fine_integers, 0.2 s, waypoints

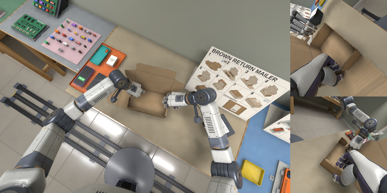R 518 -153 899, 0 0 -100, -8 100 0, 27, tips 15 26 124, 21 68 126, 4 68 125, -12 68 121, -27 70 109. L 564 86 823, 19 21 -96, 10 97 24, 0, tips 18 -37 124, 22 -52 126, 4 -51 126, -17 -105 124, -28 -49 110. Base. Camera 303 -37 1645, 30 5 -95, 24 -97 2
51767,-15255,89870,1302,-31371,23,2716,1526,2601,12412,2104,6801,12564,357,6833,12506,-1239,6812,12109,-2719,7028,10918,56381,8615,82320,1750,29365,3388,0,1789,-3744,12409,2175,-5191,12582,408,-5071,12641,-1742,-10470,12373,-2802,-4856,10958,0,0,0

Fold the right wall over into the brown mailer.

52025,-14782,89670,1300,-31346,18,4953,1526,1301,12412,2104,8001,12564,357,8033,12506,-1239,8112,12109,-2719,8028,10918,56302,9042,81329,1908,29520,3870,88,1789,-3944,12409,2175,-5091,12582,408,-4971,12641,-1742,-10474,12473,-2793,-4853,10959,0,0,11
